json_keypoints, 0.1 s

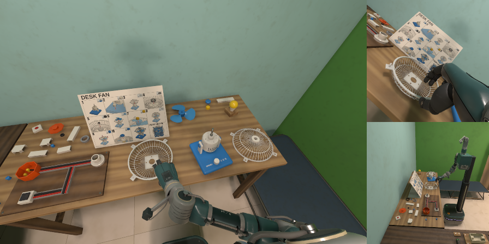R 396 34 93, 40 13 -91, 88 24 42, 37, tips 15 22 124, 24 74 125, 6 74 125, -10 40 66, -21 39 59. Base. Camera 128 -18 727, 65 -12 -75, -19 -98 0
{"arm": {"points": [348.0, 17.7, 202.1, 370.9, 27.2, 81.3, 420.5, 40.5, 105.0], "thumb": [15.2, 22.1, 123.8], "index": [24.0, 73.7, 125.4], "middle": [6.3, 73.6, 124.9], "ring": [-9.8, 40.0, 65.6], "little": [-21.4, 38.9, 59.3]}, "base": [0.0, 0.0, 0.000]}

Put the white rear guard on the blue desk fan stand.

{"arm": {"points": [346.4, 29.8, 200.5, 367.5, 38.1, 78.9, 419.5, 55.1, 103.9], "thumb": [15.2, 19.3, 124.1], "index": [24.3, 74.4, 125.5], "middle": [6.4, 74.2, 125.1], "ring": [-9.9, 40.3, 65.9], "little": [-21.1, 38.8, 59.6]}, "base": [0.1, 0.1, 0.000]}
